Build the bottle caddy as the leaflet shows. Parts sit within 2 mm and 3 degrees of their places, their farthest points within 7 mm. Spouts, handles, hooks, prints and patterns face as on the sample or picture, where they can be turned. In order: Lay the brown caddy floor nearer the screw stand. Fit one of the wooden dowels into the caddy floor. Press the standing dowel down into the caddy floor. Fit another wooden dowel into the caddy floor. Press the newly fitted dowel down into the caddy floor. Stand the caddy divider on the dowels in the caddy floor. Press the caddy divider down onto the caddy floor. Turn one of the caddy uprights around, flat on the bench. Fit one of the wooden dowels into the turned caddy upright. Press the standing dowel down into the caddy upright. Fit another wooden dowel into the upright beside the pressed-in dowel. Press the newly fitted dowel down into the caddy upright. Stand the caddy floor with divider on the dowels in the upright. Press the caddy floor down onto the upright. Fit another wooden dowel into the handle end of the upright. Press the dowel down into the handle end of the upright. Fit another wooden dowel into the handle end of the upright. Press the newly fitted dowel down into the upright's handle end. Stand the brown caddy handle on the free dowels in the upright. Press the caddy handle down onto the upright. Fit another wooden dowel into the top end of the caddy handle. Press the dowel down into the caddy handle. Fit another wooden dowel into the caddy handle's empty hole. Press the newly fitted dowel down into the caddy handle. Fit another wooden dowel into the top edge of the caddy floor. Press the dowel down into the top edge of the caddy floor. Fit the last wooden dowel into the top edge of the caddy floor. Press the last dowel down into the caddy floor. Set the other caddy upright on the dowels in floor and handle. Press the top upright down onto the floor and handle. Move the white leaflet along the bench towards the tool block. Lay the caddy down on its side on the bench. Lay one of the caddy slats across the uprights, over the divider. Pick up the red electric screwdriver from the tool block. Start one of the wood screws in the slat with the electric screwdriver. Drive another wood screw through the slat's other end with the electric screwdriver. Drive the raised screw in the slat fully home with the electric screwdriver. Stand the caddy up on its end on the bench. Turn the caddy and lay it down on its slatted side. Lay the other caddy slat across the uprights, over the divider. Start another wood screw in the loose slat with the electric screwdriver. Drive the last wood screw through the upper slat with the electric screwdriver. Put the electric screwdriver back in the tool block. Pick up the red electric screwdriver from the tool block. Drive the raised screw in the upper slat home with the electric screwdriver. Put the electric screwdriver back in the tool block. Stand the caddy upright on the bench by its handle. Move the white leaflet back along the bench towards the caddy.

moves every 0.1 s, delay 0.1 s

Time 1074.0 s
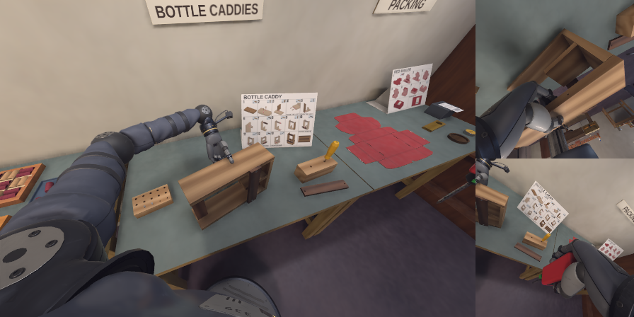C547 R622552303500600500485500599032t495522621i523565624m506572625r488576622l473568609e639546213 L496608350551501414501400500015t515470625i524440626m506440626r490460566l478461560e419572331 E520547

Lt502478492i498510496m499510495r500500498l501500498
Lt504466485i497515493m499515491r500500497
Lt505463483i497518493m499517491r500500497l501500497
Lr500500497
Lr500500497l501500497
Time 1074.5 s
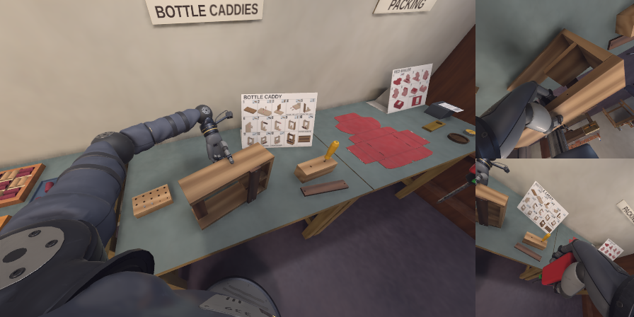C547 R622551303500600500485500599032t495522621i523565624m506572625r488576622l473568609e639546213 L496608350551501414501400500012t515468624i524441626m506441625r490460563l479461557e419572331 E520547

Li496518492
Lr500500497l500500498
L501499499l500500498
L500496501
L498492503500498500500r500499497l500499498
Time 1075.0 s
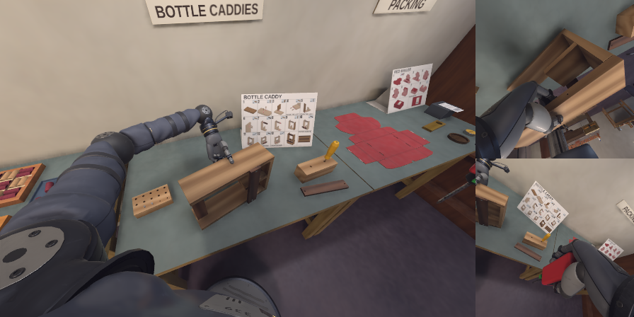C547 R622551303500600500485500599032t495522621i523565624m506572625r488576622l473568609e639546213 L496608350551501414501400500012t515467624i524441625m506441625r490460559l479461554e419572331 E520547

L493488510500494500500
Rt512533491 L487486518500491500500t504468484i496521491m499520489
L481486526500487499500
L477487530500484499500t503469485i496523490m499521489r500499499l500499499
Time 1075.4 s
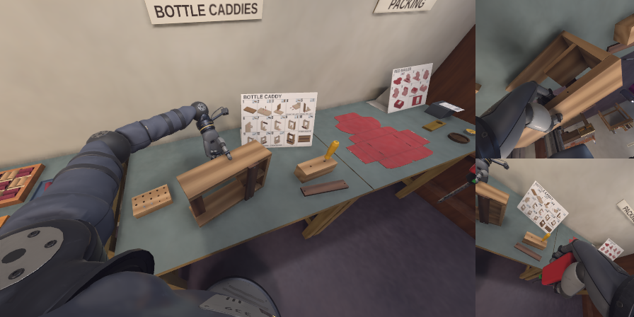C547 R622552303500600500485500599032t495522621i523565624m506572625r488576622l473568609e639546213 L492605356559501419502400500011t516464624i524438626m507438626r490459557l478460552e415570330 E520547

L475490533500482499500
L475493534500482499500
L475496534500482499500
L476497533500482499500
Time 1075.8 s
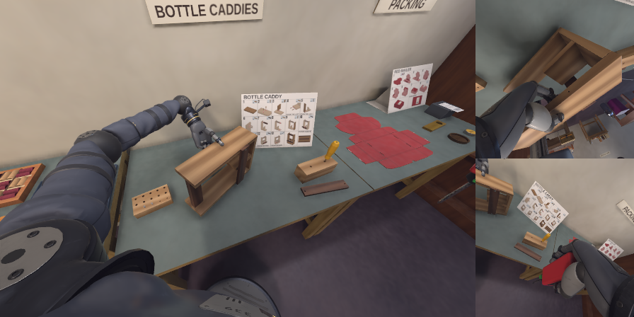C547 R622551303500600500485500599032t494522621i523565624m506572625r488576622l473568609e639546213 L483603371578501437502400500011t519465624i528439626m511439625r490458556l478459551e412569328 E520547

L477500530500483499500
L479502527500485499500e499499500
L483505521500488499500e500498500
L489506514501492499500
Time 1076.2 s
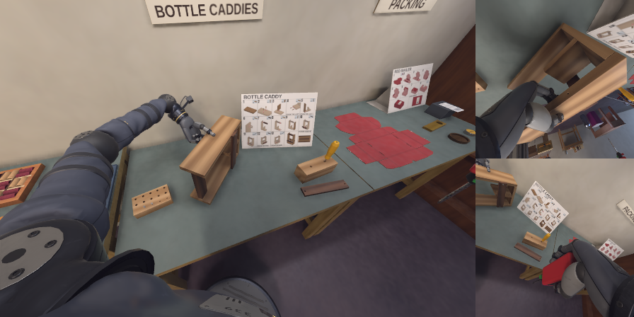C547 R622551302500600500485500599032t494522621i523565624m506572625r488576622l473568609e639546213 L474605385590501457502400501011t518465624i528439626m511439625r490458556l478459551e411569328 E520547

L495505506501495499500
L499503501
hold
hold
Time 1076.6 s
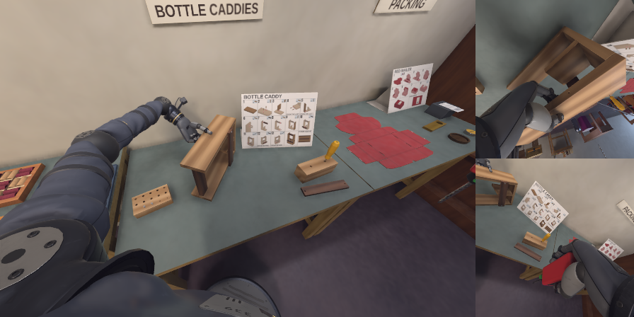C547 R622551303500600500485500599032t494522621i523565624m506572625r488576622l473568609e639546213 L471607389593500463501400501011t518466624i528439625m511439625r490458556l478459551e412569328 E520547

L501500498
Rt514532492
hold
hold
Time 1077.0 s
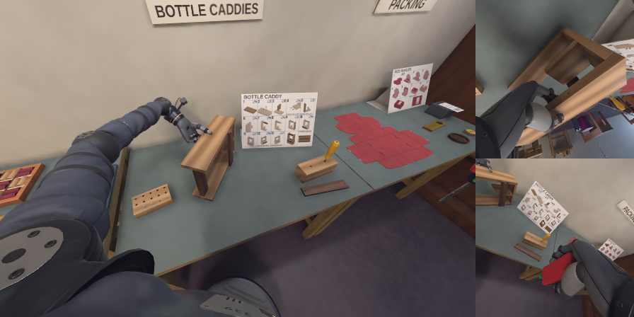C547 R622551303500600500485500599032t495522621i523565624m506572625r488576622l473568609e639546213 L472608389593500463500400501011t518466624i528440625m510440625r490458556l478459551e412570328 E520547

Lt502467484i492520492m495519491r499499499l500499500
hold
hold
hold
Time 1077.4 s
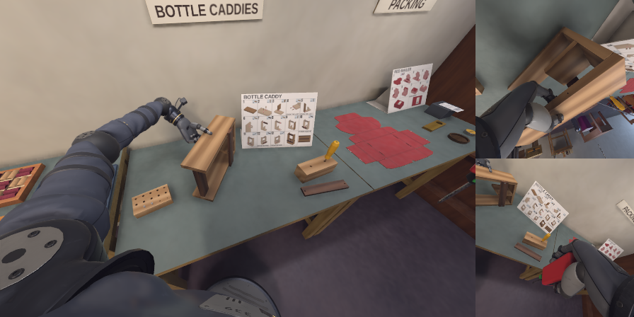C547 R622551303500600500485500599032t495522621i523565624m506572625r488576622l473568609e639546213 L472608389593500463500400500011t517466624i524440626m511440625r489457556l478458551e411570328 E520547

L499498500
L498497501499500499500
hold
L500496500t504467484m494520490
L500496499
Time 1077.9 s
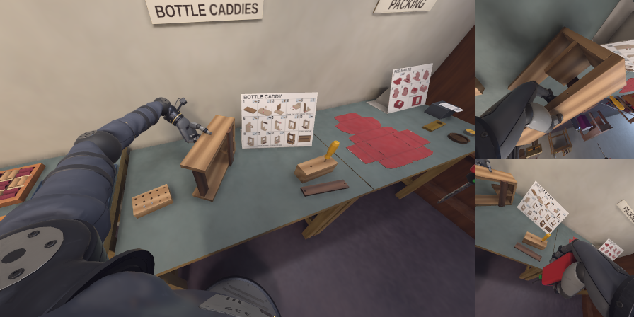C547 R622551303500600500485500599032t495522621i523565624m506572625r488576622l473568609e639546213 L471608390593499463500400501012t517466624i524439626m511439625r489457556l478458551e412570328 E520547

hold
hold
L500499499t502483494i499511496m497511495
Lt500501500i500501500m500501500
Lt500501500i500498500m501499500
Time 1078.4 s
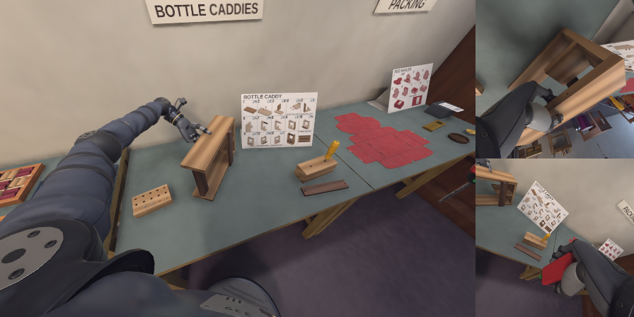C547 R622551303500600500485500599032t495522621i523565624m506572625r488576622l473568609e639546213 L471608390593499463500400501013t517467624i524438626m510438626r489457556l478458551e413570329 E520547

Lt500503500i499498500m501498500
Lt500503499i499497499m501497499
Lt500507500i499494499m500493499r500501502l500501501
Lt499513500i500486499m498486499r500502506l501502505
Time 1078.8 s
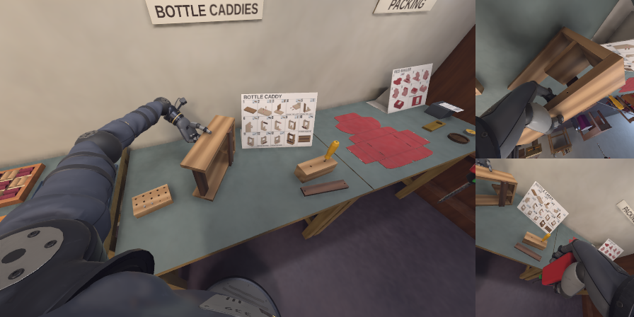C547 R622551303500600500485500599032t495522621i523565624m506572625r488576622l473568609e639546213 L471607390593499463499400501022t517471624i524434625m511434625r489458556l478458551e413570329 E520547

L499500499i500490500m498489500r500501505l500501503
Li500495500m497495500r501503505l501502505
Lt499503500r501501506l500500503
Lm498501500r500500507l501500502
